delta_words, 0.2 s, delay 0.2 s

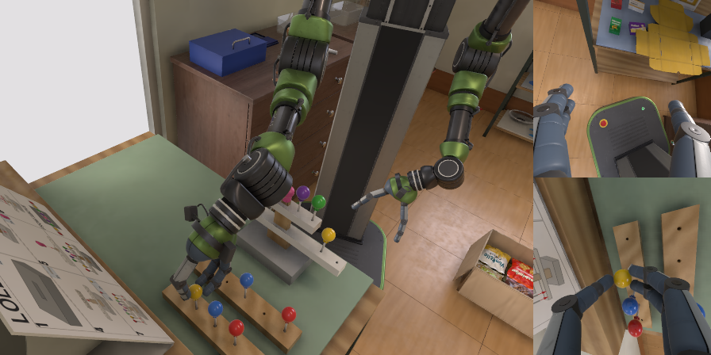R -67 575 357, -23 95 -21, 69 31 65, 21, tips 0 -20 145, 12 18 147, -12 18 147. L 403 750 721, -44 83 -32, -76 -16 63, 126, tips 0 75 145, 12 -74 147, -12 -74 147. Base. Camera 1455, 7 65 76, 99 -10 0

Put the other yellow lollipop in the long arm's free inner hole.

R close 18t500508497i500493498m500493498 L right 0 B500500500
